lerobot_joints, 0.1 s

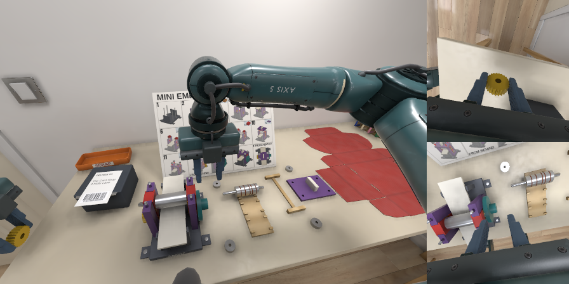R joints 106 24 -86 110 -73 94 84, 367 -37 1037, 1 1 -100, 5 -100 -1, 36. L joints 130 89 -125 124 93 -93 -52, 333 384 951, 1 0 -100, 100 5 1, 37. Torso joints 360. Base. Head -8 35. Camera 117 -12 1305, 81 -11 -57, -14 -99 0
{"right_j1.pos": 105.6, "right_j2.pos": 23.9, "right_j3.pos": -86.1, "right_j4.pos": 109.6, "right_j5.pos": -73.4, "right_j6.pos": 94.1, "right_j7.pos": 83.9, "right_grip.pos": 32, "left_j1.pos": 129.9, "left_j2.pos": 89.1, "left_j3.pos": -125.3, "left_j4.pos": 124.0, "left_j5.pos": 92.9, "left_j6.pos": -92.9, "left_j7.pos": -52.2, "left_grip.pos": 34, "t1.pos": 359.5, "forward.pos": 0.0, "left.pos": 0.0, "turn_left.pos": 0.0, "pan.pos": -8.0, "tilt.pos": 34.9}

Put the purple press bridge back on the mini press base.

{"right_j1.pos": 105.1, "right_j2.pos": 34.0, "right_j3.pos": -85.6, "right_j4.pos": 113.6, "right_j5.pos": -73.5, "right_j6.pos": 96.0, "right_j7.pos": 78.1, "right_grip.pos": 32, "left_j1.pos": 129.9, "left_j2.pos": 89.1, "left_j3.pos": -125.3, "left_j4.pos": 124.0, "left_j5.pos": 92.9, "left_j6.pos": -92.9, "left_j7.pos": -52.2, "left_grip.pos": 0, "t1.pos": 359.5, "forward.pos": 0.1, "left.pos": 0.1, "turn_left.pos": 0.0, "pan.pos": -8.0, "tilt.pos": 34.8}
